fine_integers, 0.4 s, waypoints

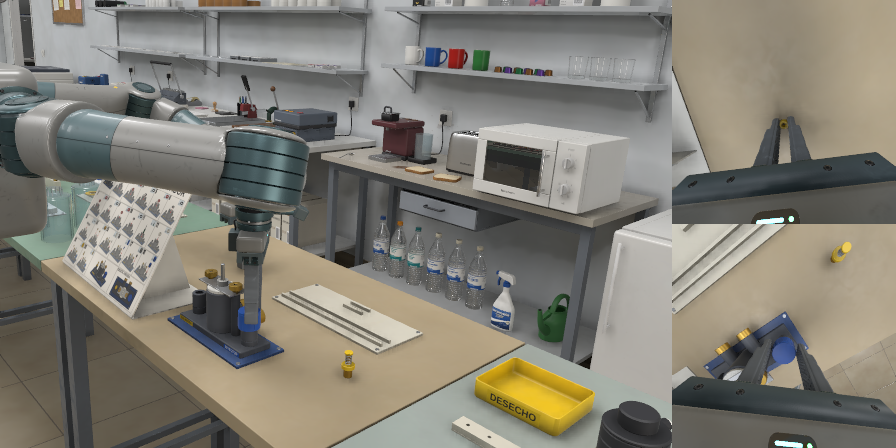R 396 -373 87, 0 0 -100, -66 -75 0, 47. L 642 10 17, 0 0 -100, 100 0 0, 15. Base. Camera -245 -1275 590, 66 70 -28, 74 -67 5
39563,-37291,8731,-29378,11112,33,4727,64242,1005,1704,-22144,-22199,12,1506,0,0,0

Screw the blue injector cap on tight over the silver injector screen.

39369,-37396,8699,-27436,15267,66,3511,64235,1000,1705,-22155,-22209,10,909,0,-8,5
